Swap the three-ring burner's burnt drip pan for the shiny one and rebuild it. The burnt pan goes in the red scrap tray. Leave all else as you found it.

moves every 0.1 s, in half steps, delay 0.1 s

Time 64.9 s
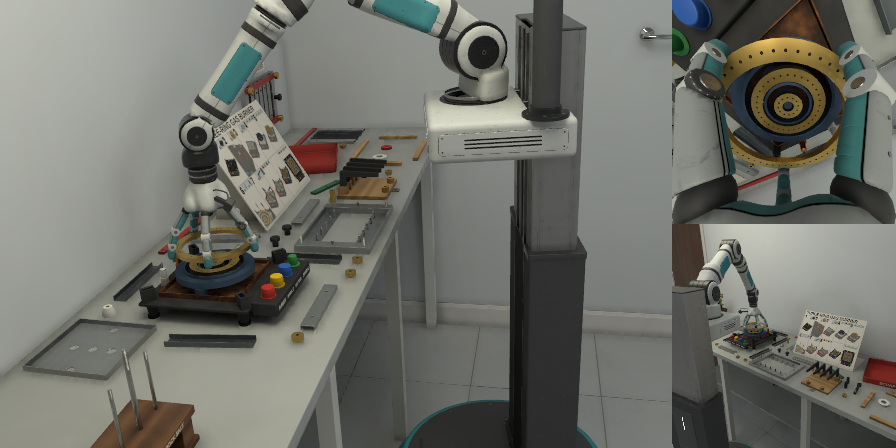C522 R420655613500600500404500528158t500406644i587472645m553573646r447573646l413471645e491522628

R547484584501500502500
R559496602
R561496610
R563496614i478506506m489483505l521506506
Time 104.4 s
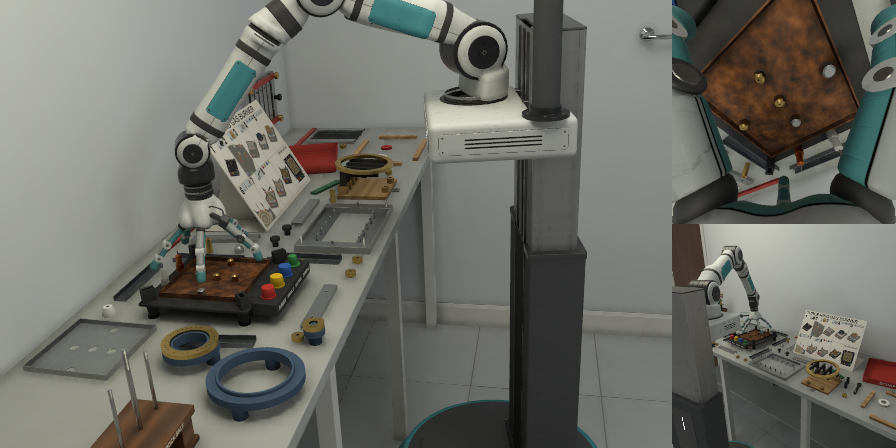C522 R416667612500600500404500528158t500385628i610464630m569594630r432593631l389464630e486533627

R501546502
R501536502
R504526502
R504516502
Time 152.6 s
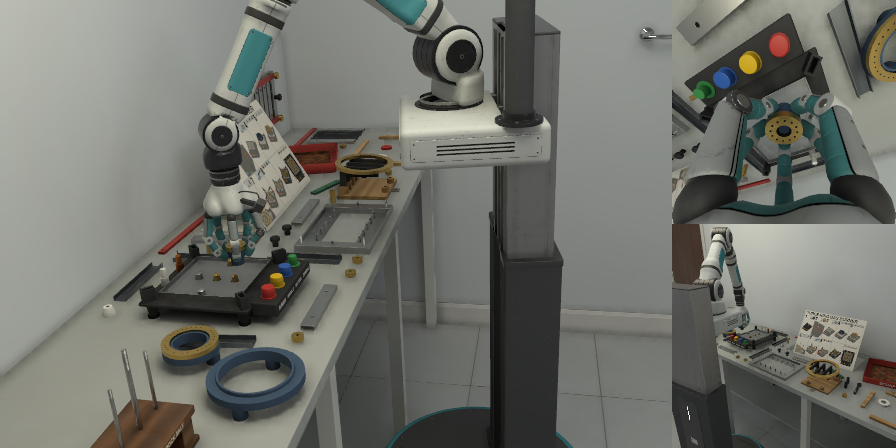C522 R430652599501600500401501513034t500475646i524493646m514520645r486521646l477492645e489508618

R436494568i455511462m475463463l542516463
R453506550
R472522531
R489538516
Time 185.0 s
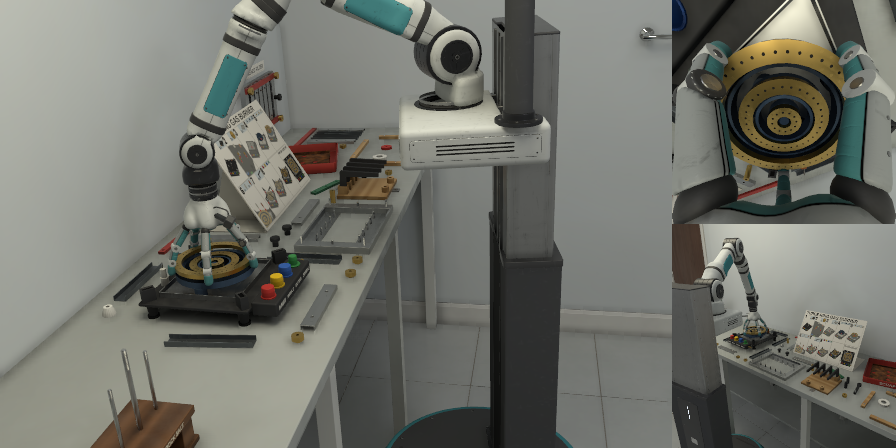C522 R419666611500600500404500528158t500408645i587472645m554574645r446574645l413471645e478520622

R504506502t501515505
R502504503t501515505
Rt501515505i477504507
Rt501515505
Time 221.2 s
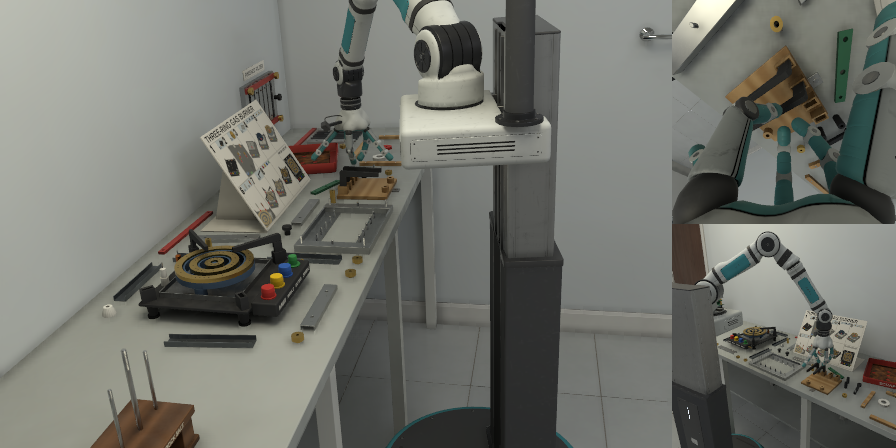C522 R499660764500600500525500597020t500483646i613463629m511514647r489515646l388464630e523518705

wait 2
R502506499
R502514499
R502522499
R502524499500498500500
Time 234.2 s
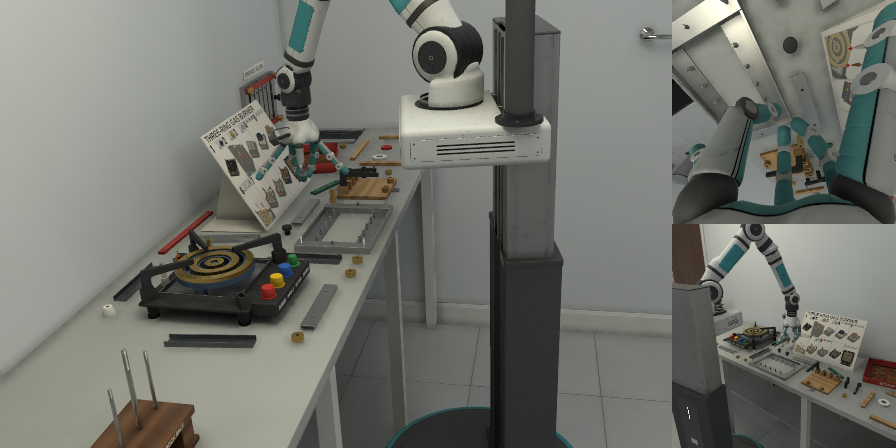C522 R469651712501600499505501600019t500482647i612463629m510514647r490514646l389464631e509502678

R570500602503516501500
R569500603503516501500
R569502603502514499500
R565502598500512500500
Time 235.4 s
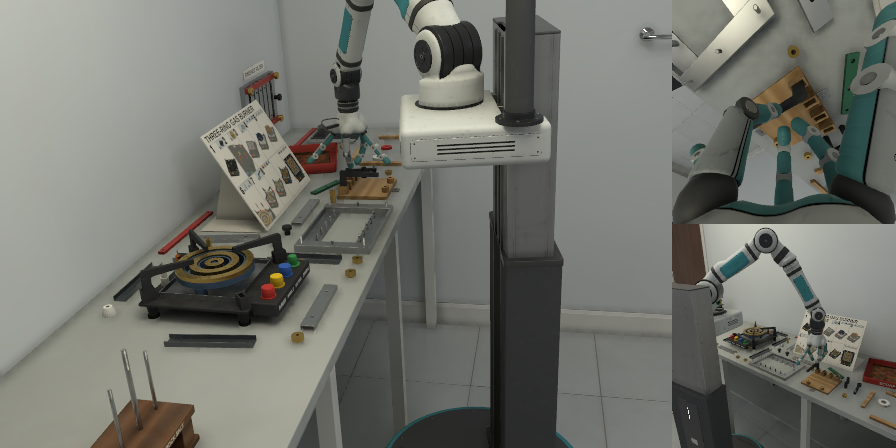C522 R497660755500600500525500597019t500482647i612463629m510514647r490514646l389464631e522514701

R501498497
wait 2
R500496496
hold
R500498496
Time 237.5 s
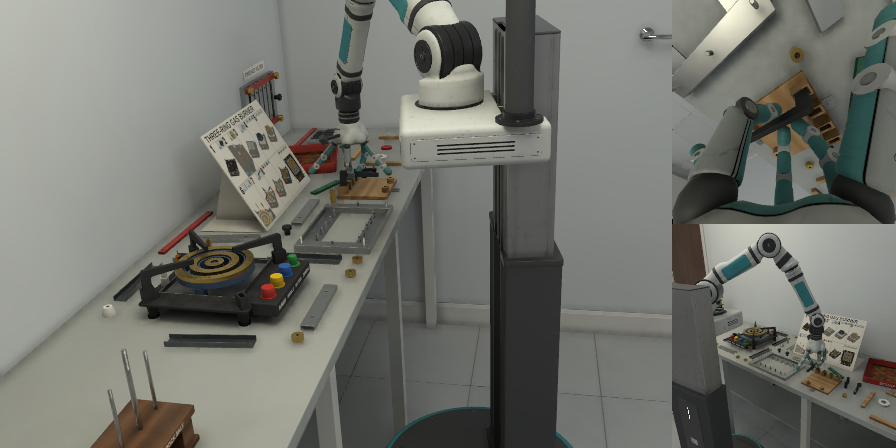C522 R497667755500600500525500597019t500483647i612463629m510514647r490514646l389464631e520519704

Rt500505500m496495500r503496500
Rt500505500m496495500r503496500
Rt500505500m496495499r503496500
Rt500500499m499499499r503496500
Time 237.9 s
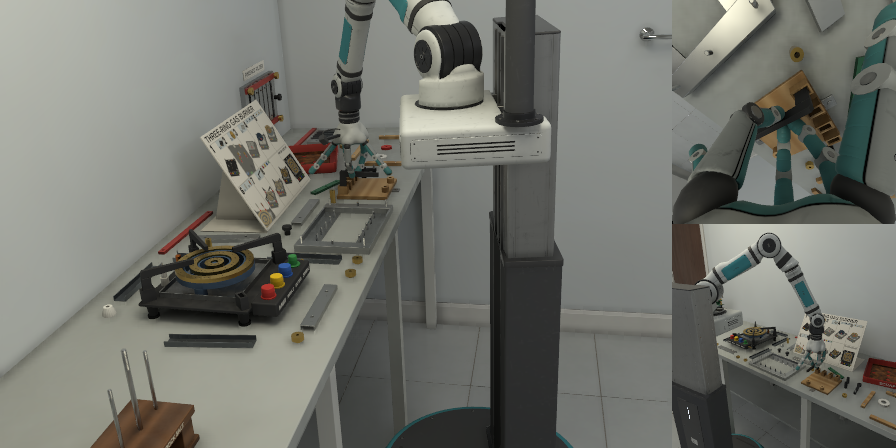C522 R497667755500600500525500597008t500488647i612463629m507509648r492510647l389464631e520519704

Rt500505497m496495497r503497498
Rt500513492i498501502m492489492r507492493l501500501
Rt500520487i495502505m489485488r510488489l504501503
R501496497t500521486i493503506m488484487r510486488l507502506
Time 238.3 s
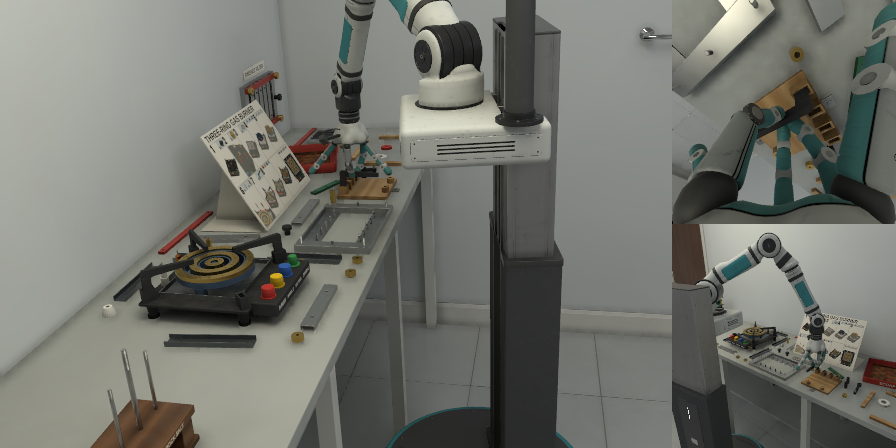C522 R497667755500600500525500597006t500489647i612463630m506508648r493509647l389464631e520519704

R501482497t500519487i493502506r510487489l507502506
R501466497i494502505m489484488l506502505
R503448498i494502505l505502504
R503440498l504502503
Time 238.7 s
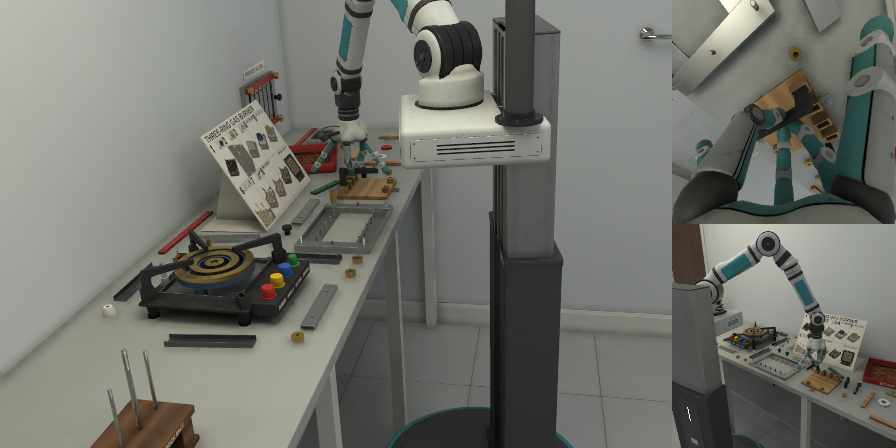C522 R497663755500600500525500597004t500490646i605466637m506508647r494508646l397466638e522515701

R502444499
R501456497499500498500
R501474497t500519488i499500501l501500501
Rl502500501
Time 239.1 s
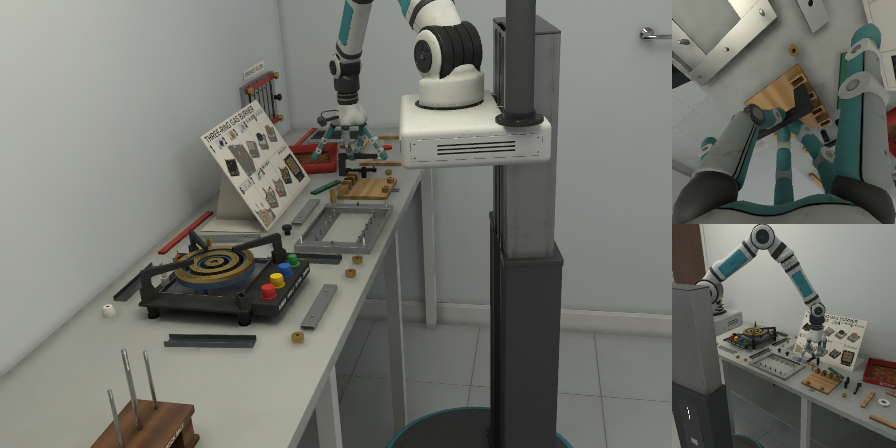C522 R497653755500600500525500597004t500490646i601467640m506508647r494508646l400468640e523510698

hold
Rl501500500
hold
hold
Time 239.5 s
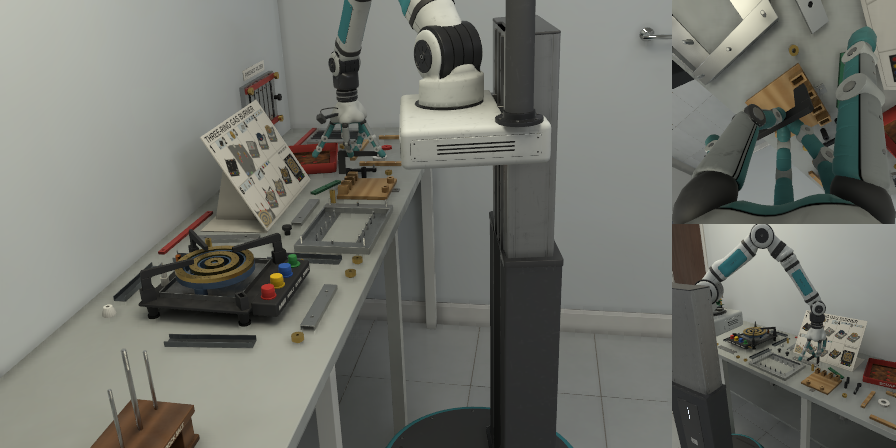C522 R497652755501600500525500597004t500490646i598468641m506508647r494508646l405469643e523509697

R501484494
R500470488500496500500
R498470473501490502500
R494476452500484500500
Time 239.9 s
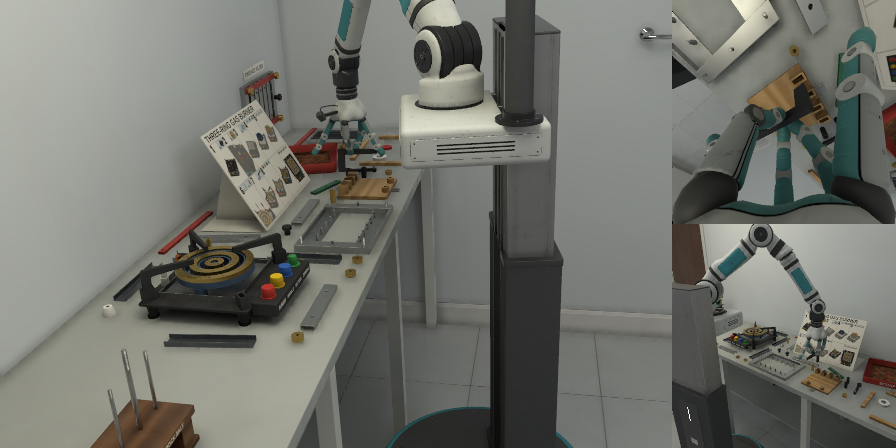C522 R497649754501600500523500597004t500490646i598468641m506508647r494508646l406469644e524507696

R492486423500474500500
R486492398500464500500
R486496382500458500500
R484496376500454500500m490483487r509487490
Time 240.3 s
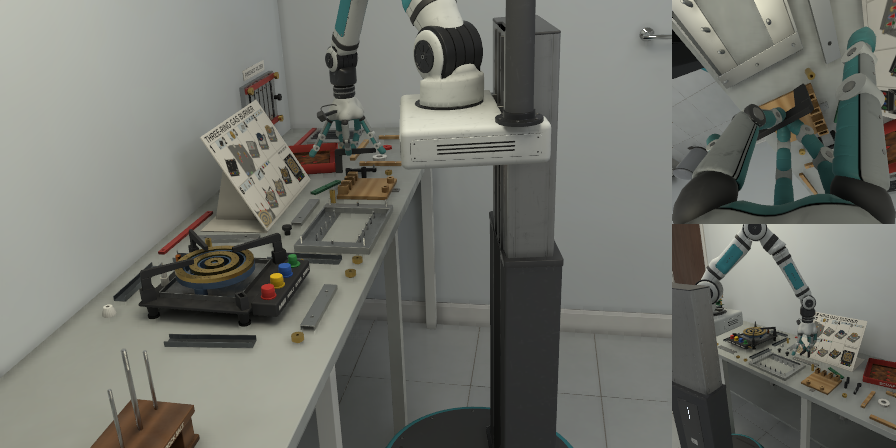C522 R495646739500600500505500600004t500490646i598468641m506508647r494508646l406469644e523500687

R485496373500454500500
R484496371497454499500
R484496371497454499500
R482496372498454501500
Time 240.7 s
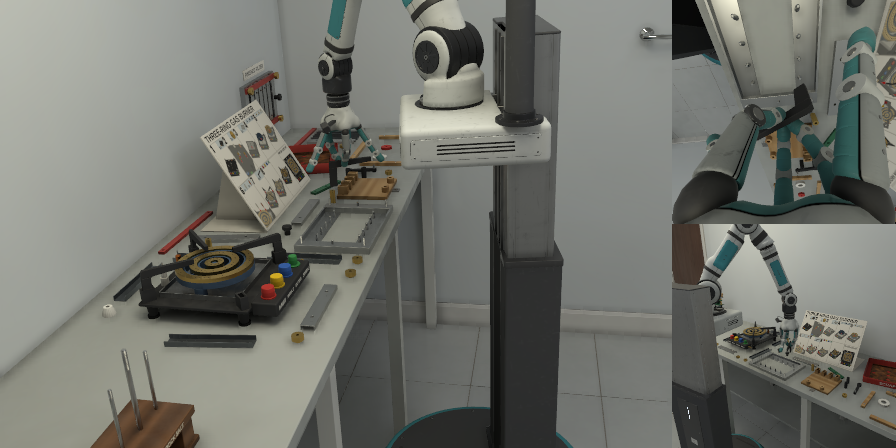C522 R491646711501600501471500596004t500490646i598468641m506508647r494508646l406469644e521494674

R479498374500454500500
R474498375500456500500
R468496376498454501500
R465496378497454499500
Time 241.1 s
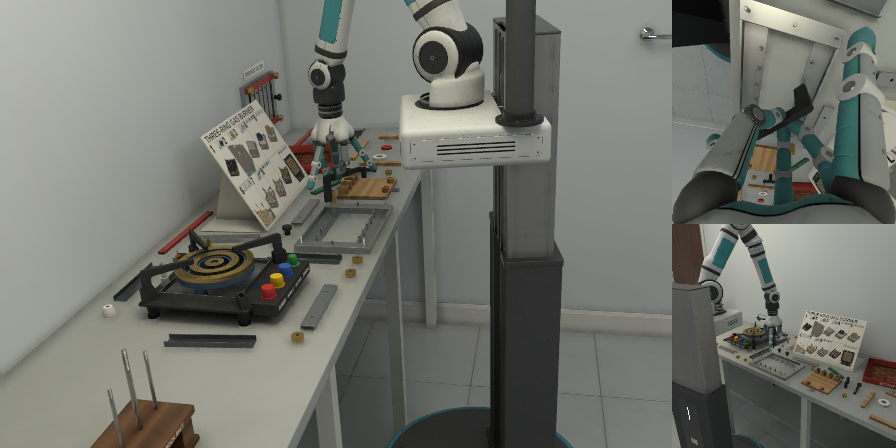C522 R486646684501600502440499580004t500490646i598468641m506508647r494508646l406469644e518489661

R461496380497454499500
R457496381498454501500
R451496382498454501500
R446498383498454501500
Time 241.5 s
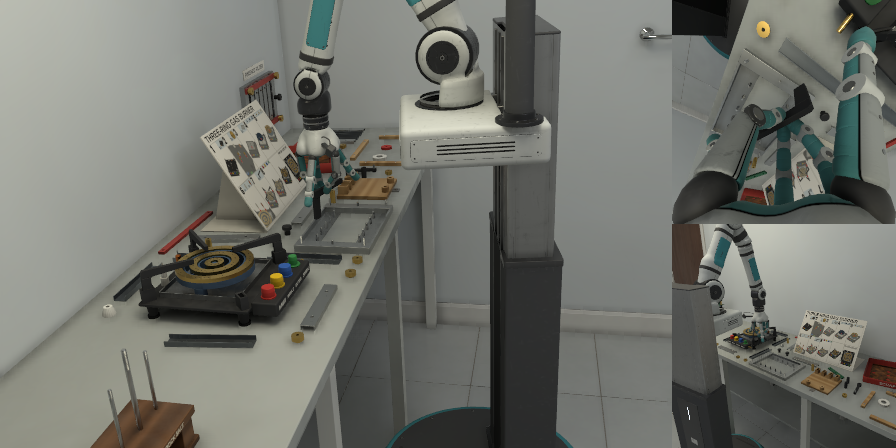C522 R477645658501600502416500555004t500490646i598468641m506508647r494508646l406469644e514488647

R441498386497454499500
R438496388497454499500
R433496391497454502500
R431496392498454501500
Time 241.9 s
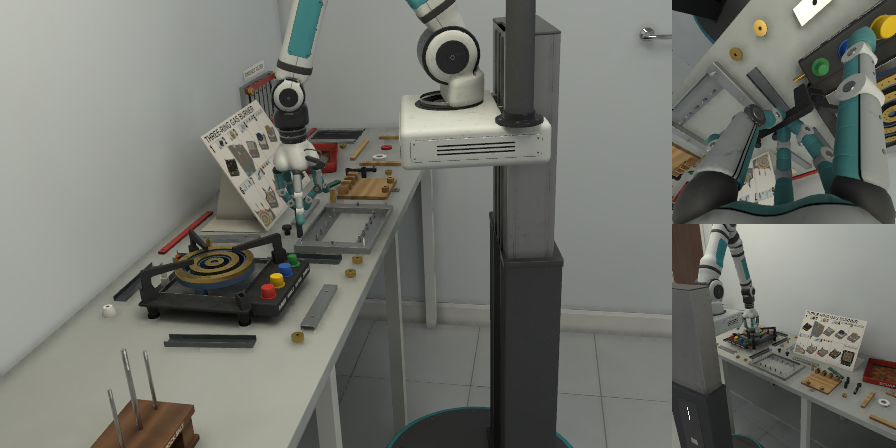C522 R463645630501600502402500518004t500490646i598468641m506508647r494508646l406469644e507491632

R431496392497454499500
R429496393497454499500
R430496395498454501500
R433496396498456501500
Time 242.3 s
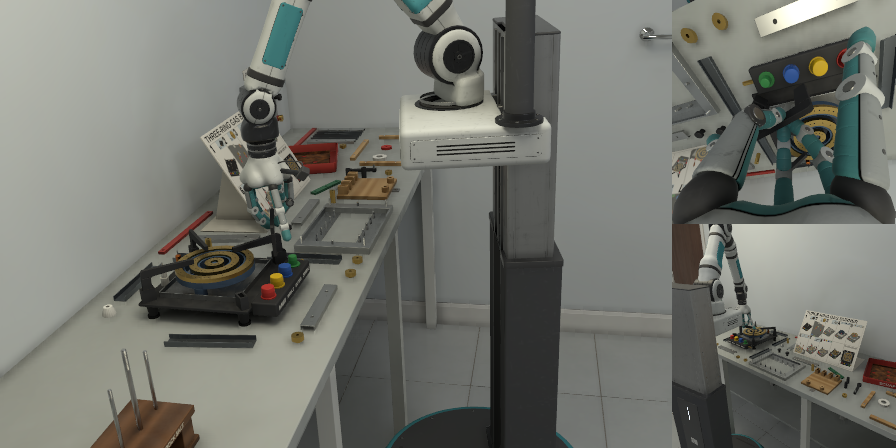C522 R450645610501600502401501488004t500490646i598468641m506508647r494508646l406469644e502496623

R441496405498460501500
R449498421498466501500
R464508445498476501500
R479520466498484501500
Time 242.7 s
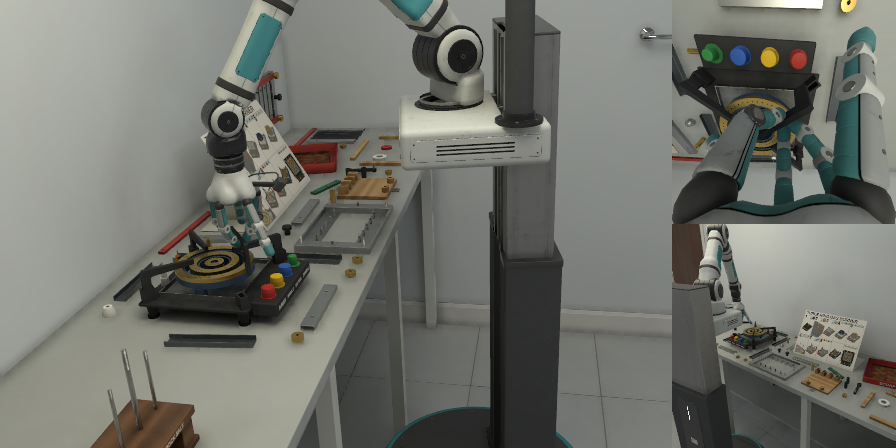C522 R436645587500600502410501457004t500490646i598468641m506508647r494508646l406469644e495504612

R491530485498492501500
R498530497
R501518502
hold
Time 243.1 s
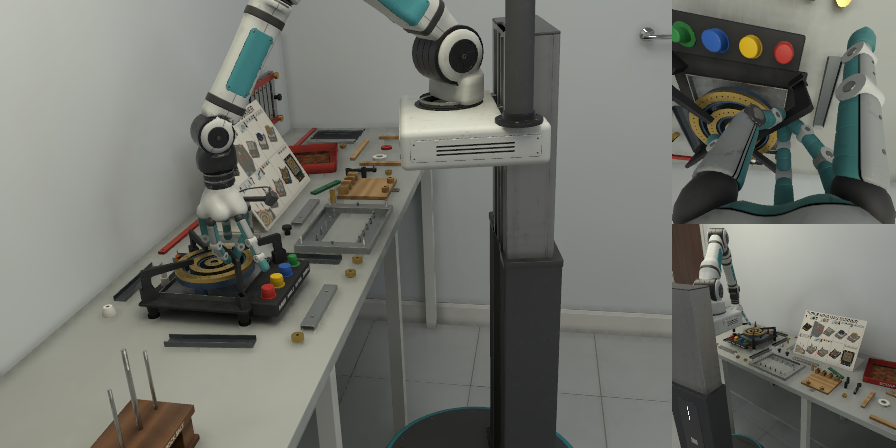C522 R433652584500600501412501452004t500490646i598468641m506508647r494508646l406469644e491509609

hold
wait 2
Rt500519487m491482487r508487490
R503496505
hold
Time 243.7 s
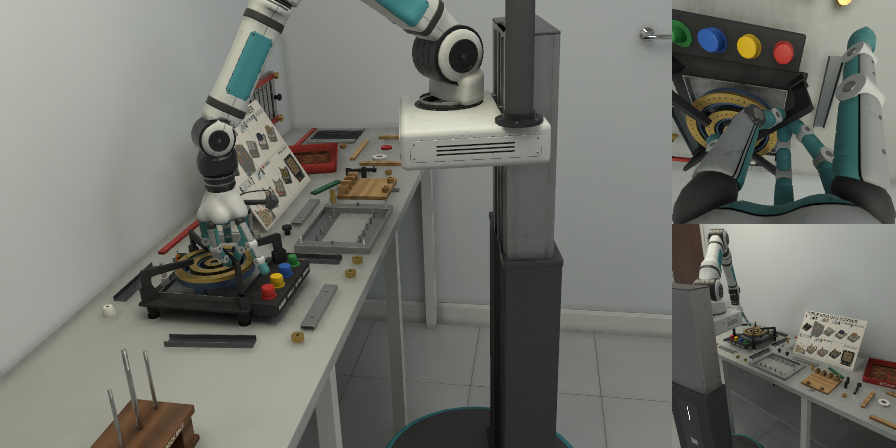C522 R433652584499600501412500452004t500490646i598468641m506508647r494508646l406469644e491509610

hold
R502498503
hold
hold
R503500501
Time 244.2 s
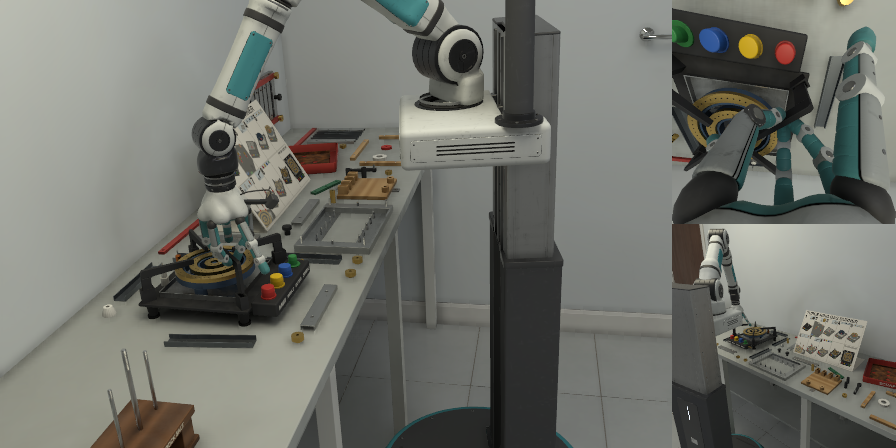C522 R433652585499600501412500452004t500490646i598468641m506508647r494508646l406469644e491509610

R501504502
R501508502
R501508502
R501508502
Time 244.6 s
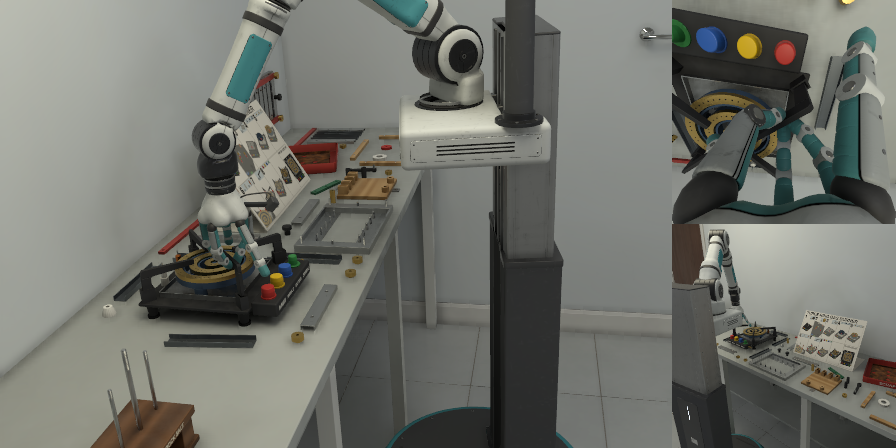C522 R433654585499600501412500452004t500490646i598468641m506508647r494508646l406469644e490510610

R501508502
R503508501
R503508501
R504508502
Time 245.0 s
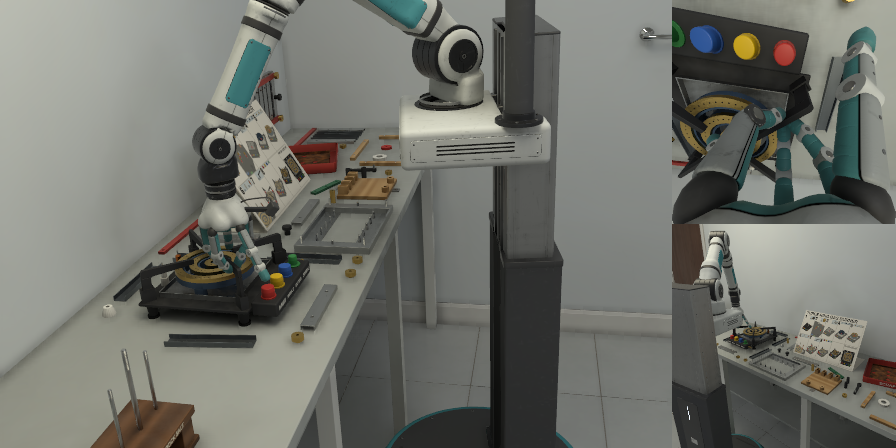C522 R433656584499600501412500452004t500490646i598468641m506508647r494508646l406469644e489512609

R502508503
R502508503
R501508502r507487491
R503508501
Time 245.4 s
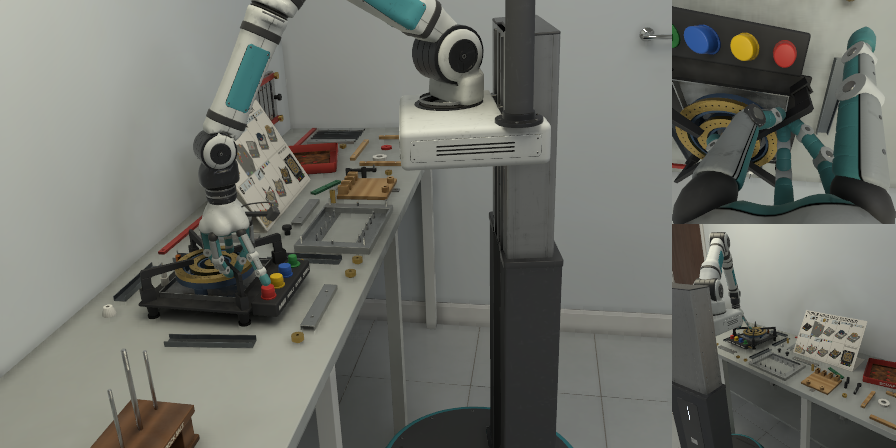C522 R433659584499600501412500452004t500490646i598468641m506508647r494508646l406469644e488513608

R504508502
hold
hold
hold
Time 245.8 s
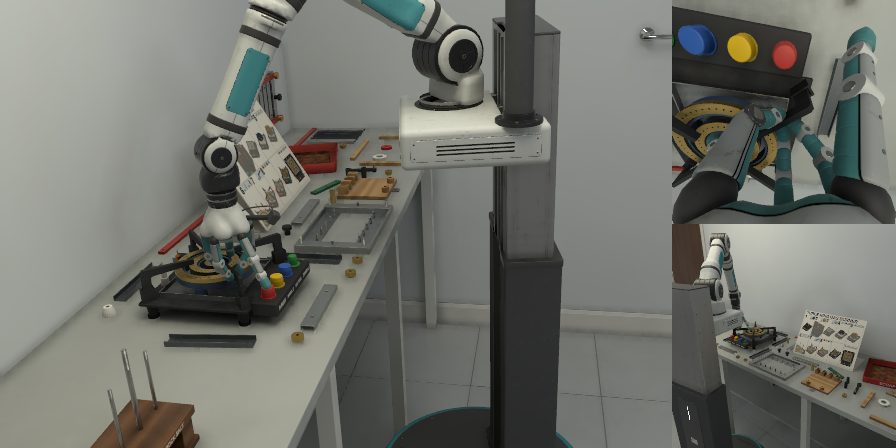C522 R433660584499600501412500452004t500490646i598468641m506508647r494508646l406469644e487514608

R501500502t500511494i501500499m495490494r504493496l497499498
Rt500501500i501500500m499499500r500499500l499500500
Rt500499500m500501500r500501500
R504498502m501500500
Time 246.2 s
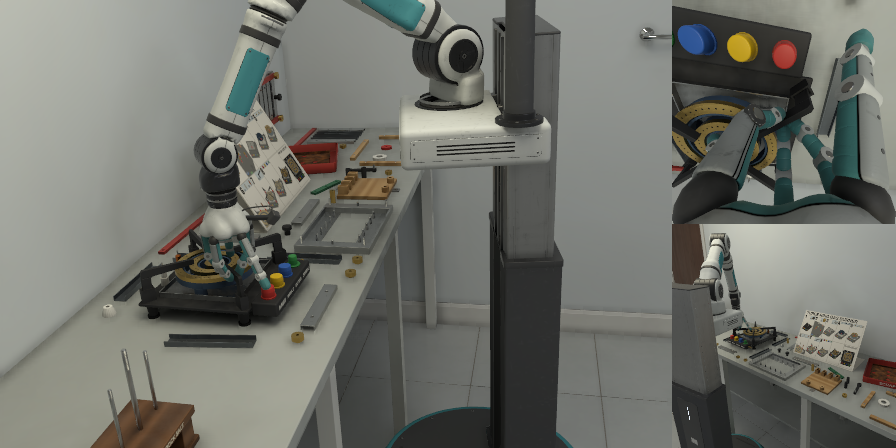C522 R433660584499600501412500452006t500489647i597468642m506509648r493509647l406469644e487514608

R504486502t500499499m501500499r500500499
R504468502t500502499i499500501m499498499r501499499l501500500
R508444505t500499500i503499498m501502499r499501500l496499497
R516424507t500495500i506498496m504506499r497505500l492497495
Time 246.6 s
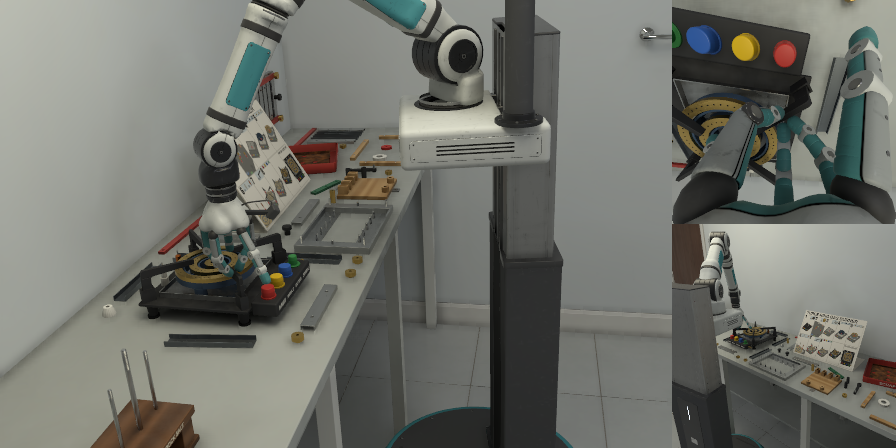C522 R433656585499600501412500452008t500488647i599468641m507509647r493510646l406469644e489512609

R537422515t500490500i508497494m506508499r495508500l487496491
R560432524t500489500i507498494m507510500r493510500l488496491
R584446533499502498500t500488500i506498495m507510501r492511501l491497493
R601456538t500488500m507510501r492511501l493498494
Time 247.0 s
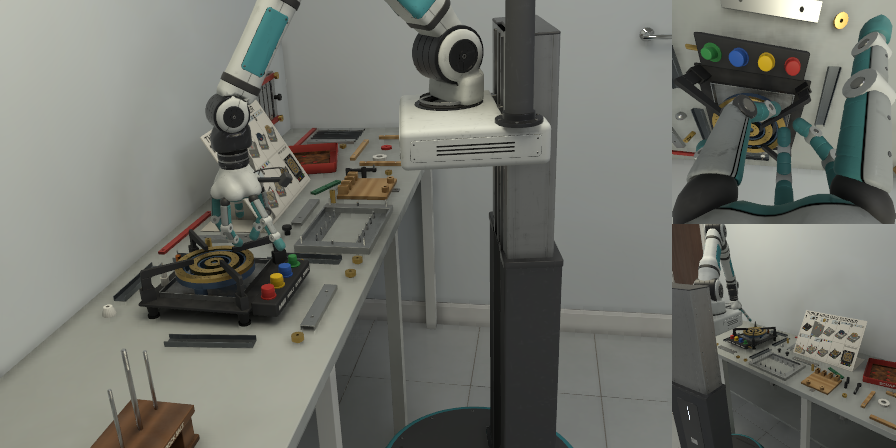C522 R443641588499600501412500452027t500478647i605466636m513517646r488517646l394465635e500500613

R602462540499500498500t500488500i505498496m507510500r492510500l495499495
R593468536t500489500m507510500r493510500l497499497
R568478526t500489500i504499497m507510500r493510500l497499497
R541486517t500489500i504499496m507510500r493510500l498499498
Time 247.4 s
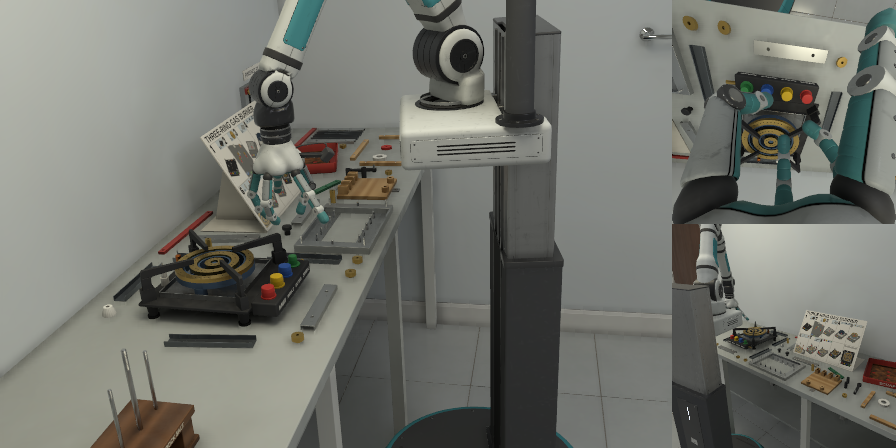C522 R463633596499600500412500453055t500464647i609464633m521528647r479529647l390464632e516488620

R517494508t500488500m507510500r493510500l496499496
R505498504t500488500i503499497m507510500r493510500
Rt500488500i503499497m507510500r493510500
Rt500489500i503499498m507510500r492510500
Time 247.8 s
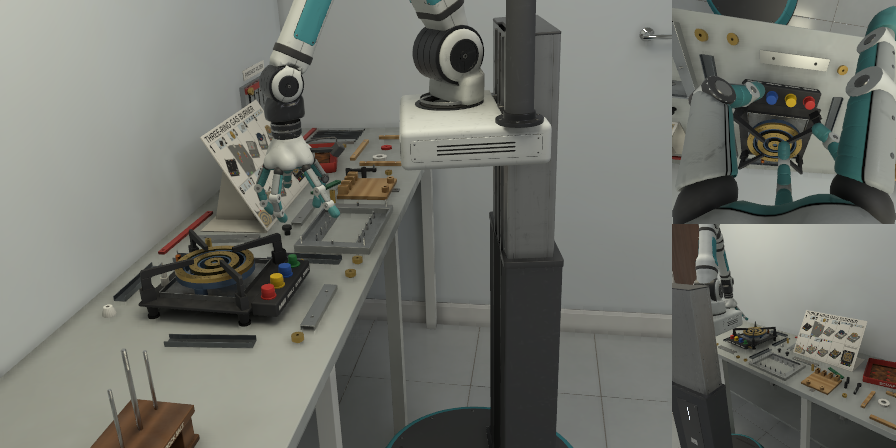C522 R467632597500600500412500453087t500448647i610464632m530541647r470542647l390464631e520486622

Rt500489500i503499497m507510500r492510500l498499498
Rt500489500m507510500r492510500
Rt500488500m507510500r493510500l497499497
Rt500488500m507510500r493510500
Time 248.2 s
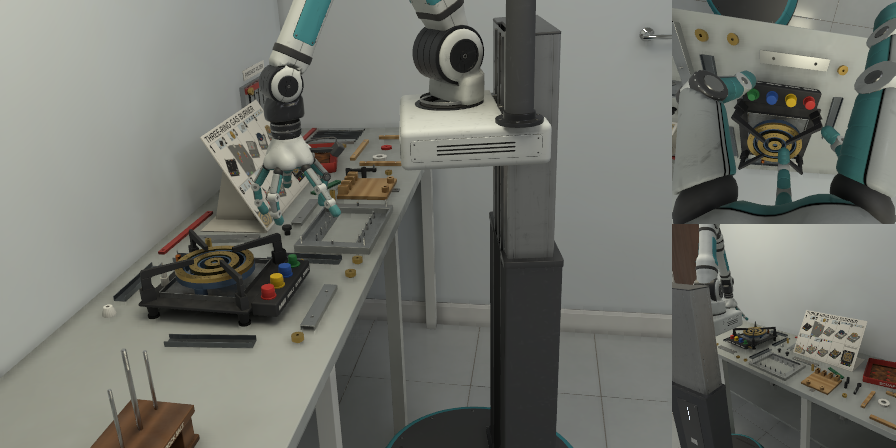C522 R467632597500600500412500453115t500434647i613463629m538552647r461553647l389464631e520486622

Rt500488500m507510500r493510500
Rt500489500m507510500r493510500
Rt500488499m507510499r493510499
Rt500487499m507510499r493510499
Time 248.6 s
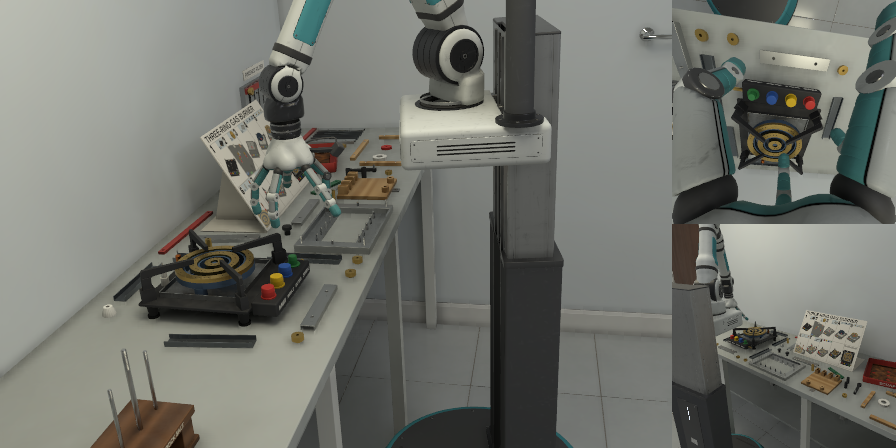C522 R467632597500600500412500453144t500420647i613463629m546564647r453565647l389464631e520486622

Rt500492500m507509499r495508499
Rt500494500r497505500
hold
hold
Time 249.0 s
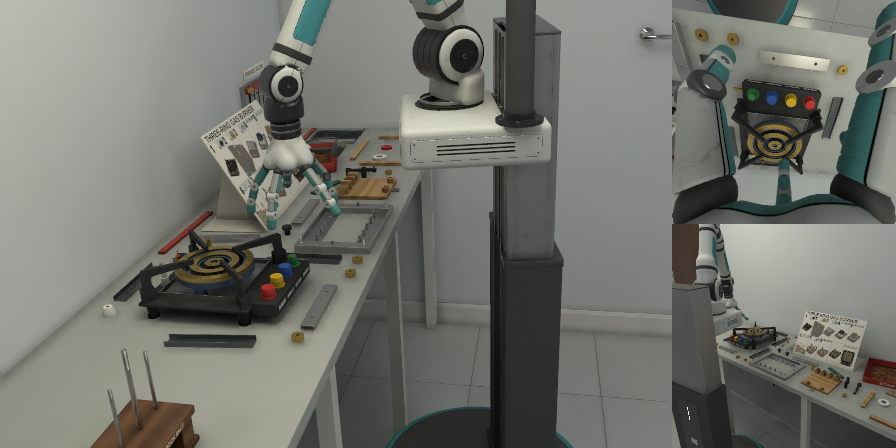C522 R467632597500600500412500453158t500410646i613463629m553573646r447573646l389464631e520486622

hold
hold
hold
hold
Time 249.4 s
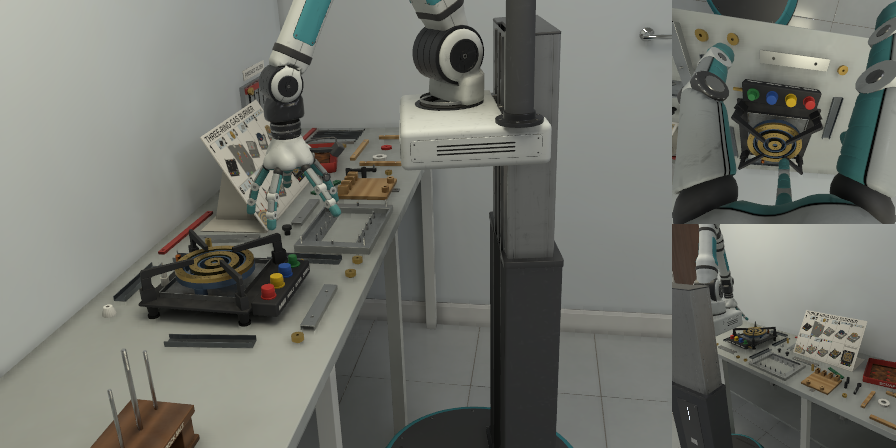C522 R467632597500600500412500453158t500410646i613463629m553573646r447573647l389464631e520486622

hold
hold
hold
hold
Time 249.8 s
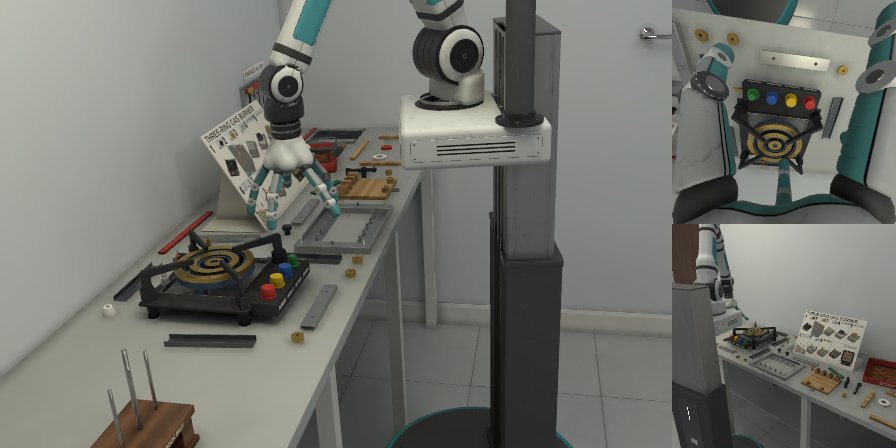C522 R467632597500600500412500453158t500410646i613463629m553573646r447573647l389464631e520486622

done
